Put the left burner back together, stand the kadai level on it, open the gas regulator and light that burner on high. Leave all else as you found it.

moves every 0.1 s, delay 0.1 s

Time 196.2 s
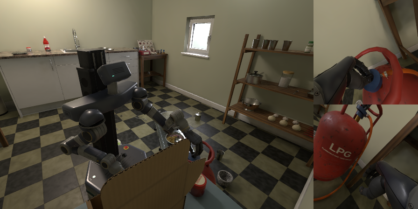C526 R475714392531594486585466461031t515524624i521569626m504570626r487570621l472572609e364672435 L558660410514598484428521566008t517462624i523440625m504437626r487444622l473442609e529671491

Lt498513500i499492500m500493499r500490500l499489500
Lt497515500i498494500m500497499r500490500l500491500
Lt497516500r500493500l500493500
hold
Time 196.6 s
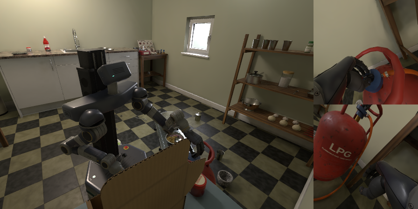C526 R475714392531594486585466461031t515524624i521569626m504570626r487570621l472572609e364672435 L559660411514598484428521566025t516472624i522433625m504432625r487433622l472432609e529671491

Lt500501500
Lt500497501l500499500
Lt501496501
hold
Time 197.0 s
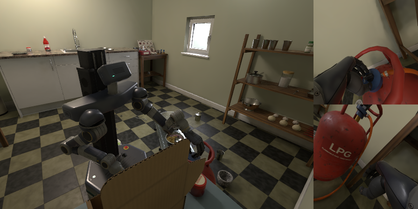C526 R475714392531594486585466461031t515524624i521569626m504570626r487570621l472572609e364672435 L558661410514598484428521566029t515476624i521433625m504432625r487432622l473430609e529671491

Lt500498500
L500497501
L500488501
L499478500e511483495
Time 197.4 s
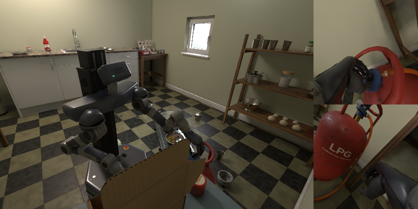C526 R475714392531594486585466461031t515524624i521569626m504570626r487570621l472572609e364672435 L559660411514598485428521566027t515474625i521433625m504432625r487432622l473430609e530670490

L499469500500501499500
L499463501499503498500
L499465501497505495500
L499472501496507493500
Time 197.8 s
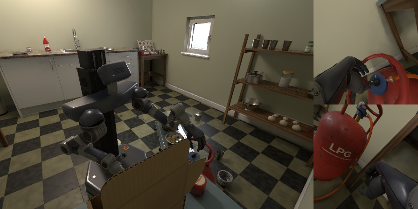C526 R475714392531594486585466461031t515524624i521569626m504570626r487570621l472572609e364672435 L558646411516597483431524568026t515474625i521433625m504432625r487432622l473430609e535661487

L499481502496508493500
L499488502496506494500
L499493501498503497500
L499497500499501499500
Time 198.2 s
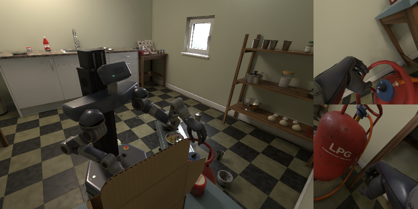C526 R475714392531594486585466461031t515524624i521569626m504570626r487570621l472572609e364672435 L558638411523594475440534573026t515474625i521433625m504432625r487432622l473430609e536660489

hold
hold
R500499503500499499500 L500499513500497499500t500495500i500504500m500504500r500505500l500504500
R500498505500498499500 L500497526500494499500t500494500i500505500m500505500r500506500l500505500
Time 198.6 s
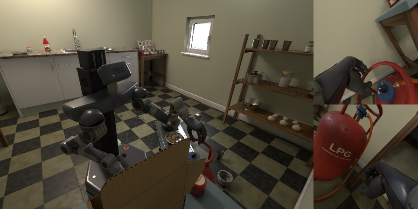C526 R475714392531594486585466461031t515524624i521569626m504570626r487570621l472572609e363672435 L558638411524594475441534573026t515474625i521433625m504432625r487432622l473430609e535661490

R500497506 L500495537499491498500i500505500m500505500r500506500l500505500
R501497506500498499500 L500494544499488498500t500495500i500505500m500505500r500506500l500505500
R501497506499498499500 L501494549500487498500t500495500i500505500m500505500r500506500l500505500e502502523
R500497505499498499500 L500494550500487498500t500495500i500505500m500505500r500506500l500505500e502500524
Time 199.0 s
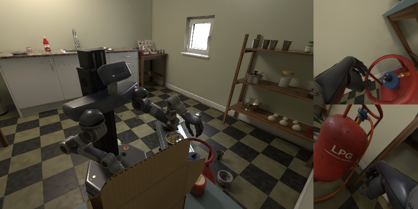C526 R476713394533593487586464464031t515524624i521569626m504570626r487570621l472572609e362671435 L559636429530593478431537562013t515467625i521439626m504439625r487440622l473437609e535663499

R500497506500498498500 L500494551500487498500t500495500i500506500m500505500r500506500l500505500
R501497507500497498500 L501496551500487498500t500495500i500506500m500505500r500506500l500505500
R501497508500497499500 L501499551500487497500t500495500i500506500m500505500l500505500
R501496508500497498500 L501502551500487497500t500495500i500505500m500505500l500505500
